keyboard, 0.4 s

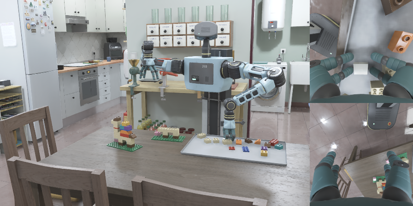R -48 275 2185, 0 100 0, 74 0 -67, 112, tips 19 -66 131, 19 66 131, -19 66 131, -19 -66 131. L 422 611 1750, 0 100 0, -7 0 -100, 31, tips 19 25 110, 19 -22 107, -19 -25 110, -19 26 110. Camera 609, 0 21 98, 100 2 0

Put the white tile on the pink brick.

L> x11 thumb 0 -3 -1 index 0 7 -3 middle 0 3 -2 ring 0 -2 -1
